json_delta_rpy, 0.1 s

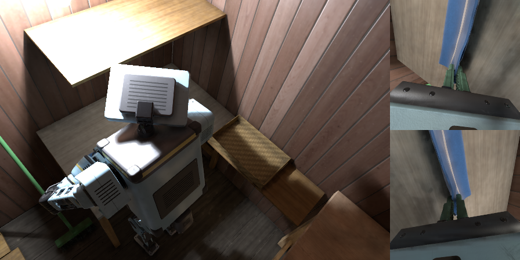R 373 -89 72, 49 2 -87, 87 2 49, 9. L 368 98 72, 49 1 -87, -87 -2 -49, 7. Base. Camera -436 361 1446, 34 -47 -81, -70 -70 11

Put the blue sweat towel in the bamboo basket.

{"right": {"position": {"x": 0.7, "y": 0.0, "z": 1.3}, "grip": 0.04}, "left": {"position": {"x": 0.4, "y": -0.2, "z": 1.3}}}
